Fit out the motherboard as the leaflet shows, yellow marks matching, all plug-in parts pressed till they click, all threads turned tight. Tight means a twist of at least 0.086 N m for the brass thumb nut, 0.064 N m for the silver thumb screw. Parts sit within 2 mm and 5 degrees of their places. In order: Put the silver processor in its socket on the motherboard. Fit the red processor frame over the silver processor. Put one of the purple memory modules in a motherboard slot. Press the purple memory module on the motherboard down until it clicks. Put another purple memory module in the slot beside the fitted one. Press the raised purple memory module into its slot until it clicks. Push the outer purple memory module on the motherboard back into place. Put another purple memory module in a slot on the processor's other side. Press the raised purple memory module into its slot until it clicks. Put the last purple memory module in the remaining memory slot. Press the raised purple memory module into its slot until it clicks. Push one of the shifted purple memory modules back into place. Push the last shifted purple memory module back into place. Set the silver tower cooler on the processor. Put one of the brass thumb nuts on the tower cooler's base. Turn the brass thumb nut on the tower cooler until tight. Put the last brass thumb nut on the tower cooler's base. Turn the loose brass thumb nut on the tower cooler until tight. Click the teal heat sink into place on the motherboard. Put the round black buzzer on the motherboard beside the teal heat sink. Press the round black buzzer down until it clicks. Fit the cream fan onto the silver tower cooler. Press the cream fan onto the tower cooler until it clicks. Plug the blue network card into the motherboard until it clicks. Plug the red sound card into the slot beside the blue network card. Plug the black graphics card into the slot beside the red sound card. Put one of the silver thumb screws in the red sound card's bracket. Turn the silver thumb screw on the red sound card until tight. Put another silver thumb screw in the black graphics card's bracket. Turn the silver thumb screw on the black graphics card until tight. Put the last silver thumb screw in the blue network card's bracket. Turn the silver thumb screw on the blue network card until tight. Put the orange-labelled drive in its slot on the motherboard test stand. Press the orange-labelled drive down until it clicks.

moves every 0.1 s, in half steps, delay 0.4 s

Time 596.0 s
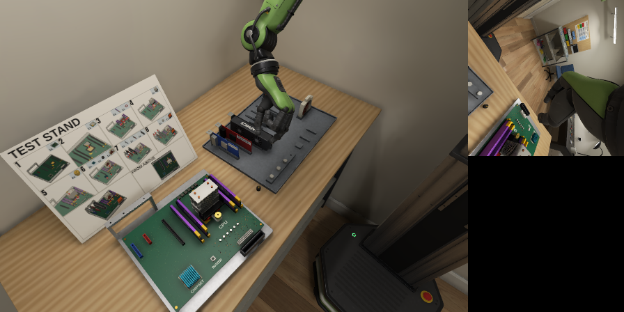C551 R516622366464582455578500438014t515527624i515568625m507543574r490540566e554525415

R498556498e500546500
R498552500e500546500
R498552500e500546500
R498550500e500546500
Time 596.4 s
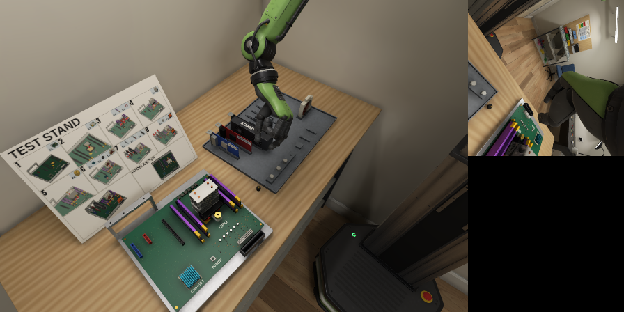C551 R517630366464582455578500438014t515527624i515568625m507543574r490540566e554532415

R498548498e500544500
R498548498e500544500
R498550498e500544500
R498550498e500544500
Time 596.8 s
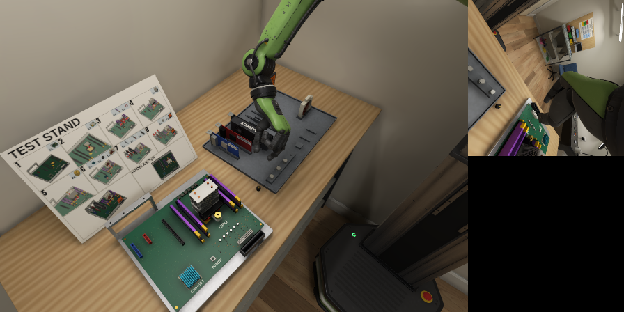C551 R517641366463582456578501437014t515527624i515568625m507543574r490540566e554543415

R498548498e500544500
R496548498e500544500
R496550500e500544500
R498550500e500546500
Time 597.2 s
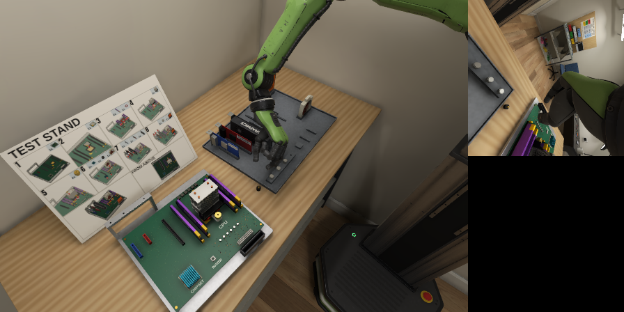C551 R517651366463582456578501437014t515527624i515568625m507543574r490540566e554553415

R498550498e500546500
R498548498e500544500
R498546498e500544500
R496542498e498544498
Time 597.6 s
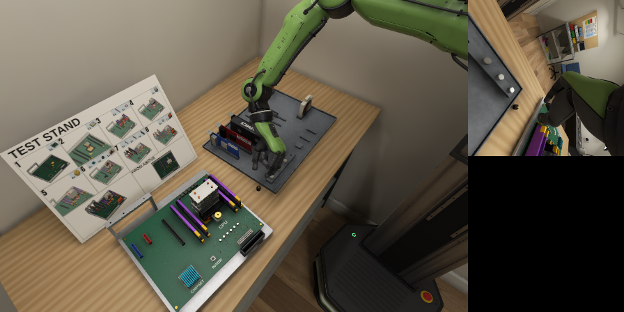C551 R517659366463582456578501437014t515527624i515568625m507543574r490540566e554563415

R498534500e498540498
R498524500e500528498
R500512500
hold
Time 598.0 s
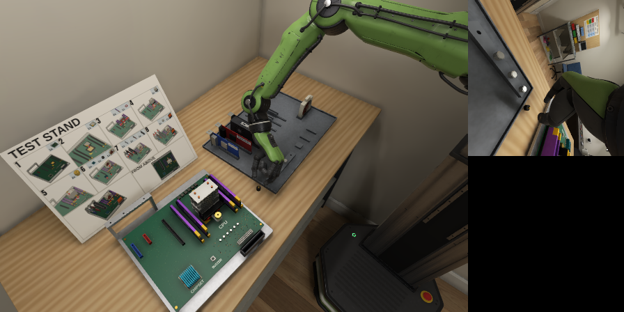C551 R517670366463582456578501437014t515527624i515568625m507543574r490540566e554573415

hold
hold
hold
hold
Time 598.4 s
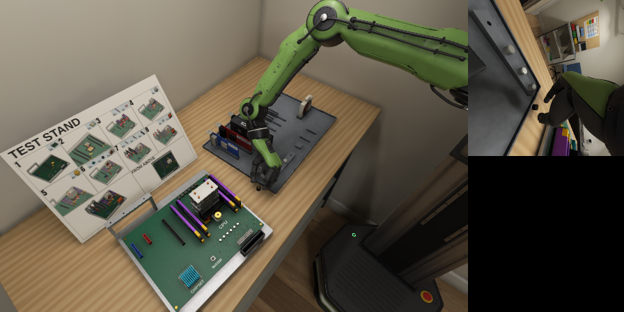C551 R516676366464582455578500438014t515527624i515568625m507543574r490540566e554579415

hold
R500502500
R500504500
R500506498
R500508498
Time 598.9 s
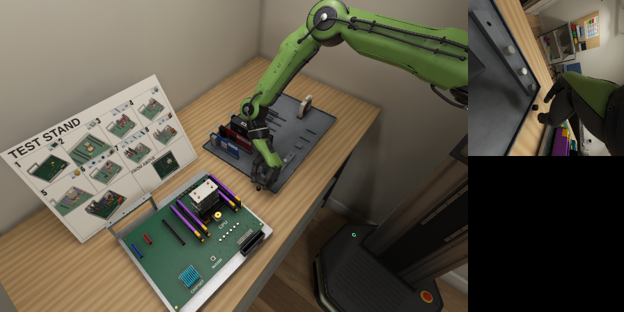C551 R516676366464582455578500438014t515527624i515568625m507543574r490540566e554579415

R500508500
R500508500e500508500
R500510500e500510500
R500510500e500510500
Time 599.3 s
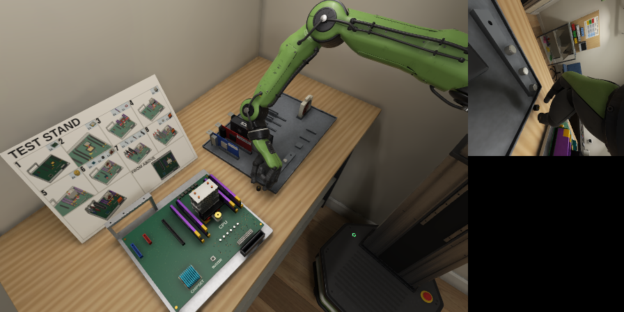C551 R516676366464582455578500438014t515527624i515568625m507543574r490540566e554579415

R500508500e500508500
R500508498e500508500
R502508498e500508500
R500508500e500508500
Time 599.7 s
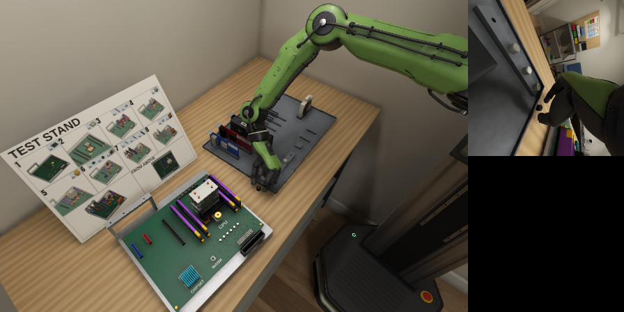C551 R516679366464582455578500438014t515527624i515568625m507543574r490540566e554581415

R500506500
R500504500
R500500500t500502500i500499500
Rt501509498i501492498m500500498r500500498
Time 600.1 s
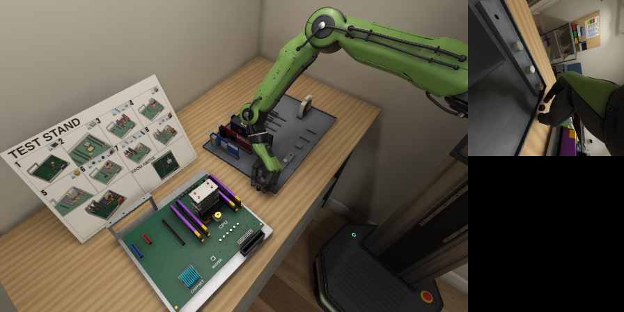C551 R516680365464582455578500438014t515527624i515568625m507543574r490540566e554583415

Rt502515496i502486496m500500497r500500497
Rt502515496i502485496m500500497r500500497
Rm500500497r500500497
Rm500500497r500500497
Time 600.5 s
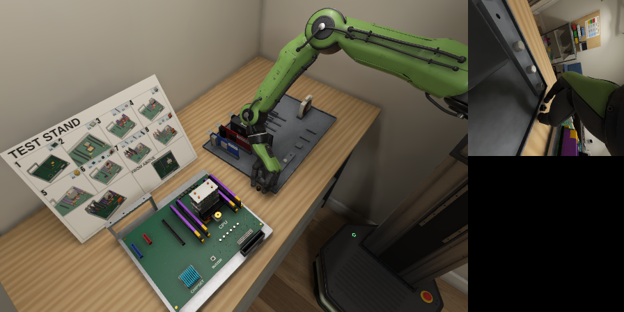C551 R516681365464582455578500438013t515528624i515567625m507543574r490540566e554584415

Rt500501500i500499500m500500497r500500497
Rt499497501i499502501m500500497r500501497
R500502500m500500497
Rt500500501i500499500
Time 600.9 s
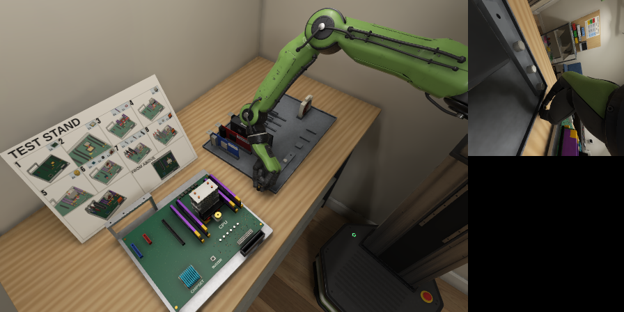C551 R516681365464582455578500438001t516535623i516559624m507543570r490540562e554584415

R500504498t500501500m500501500r500500501
R500504498502500500500t500502500m500500501
Ri500499500
Rm500500501r500500501
